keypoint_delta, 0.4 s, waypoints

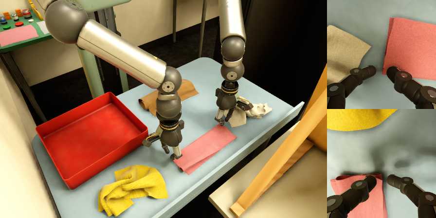R 12 679 459, 2 100 -3, -59 4 80, 14, tips 0 -16 145, 23 102 130, 0 15 146, -23 100 131. L 237 678 614, 5 100 -7, -74 -1 -67, 14, tips 0 16 145, 23 -103 129, 0 -15 147, -23 -96 135. Base. Camera 714, -1 70 71, 100 2 0

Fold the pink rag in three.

R481452508509496485508501495t500497500i500501499m500503500r500502497 L498470527504498485510499492t500502500i500500500m500498500r500495496 B500500500
